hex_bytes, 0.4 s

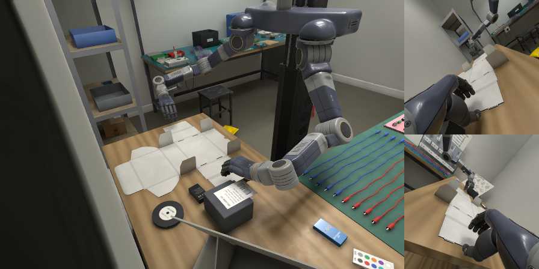R -196 599 1111, 15 90 -40, 32 -43 -85, 37, tips 15 21 124, 21 73 125, 4 73 125, -12 73 122, -28 75 109. L 78 599 644, -28 91 32, 59 42 -69, 36, tips 15 -21 125, 21 -72 126, 4 -73 125, -12 -73 122, -27 -75 109. Base. Camera 637, -4 54 84, 100 7 0

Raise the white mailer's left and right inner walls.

81E7BD8B58128098269D78008008008008008008008008008008008008008008008128448B9800800800A00800800800800800800800800800800800800800800800800800800
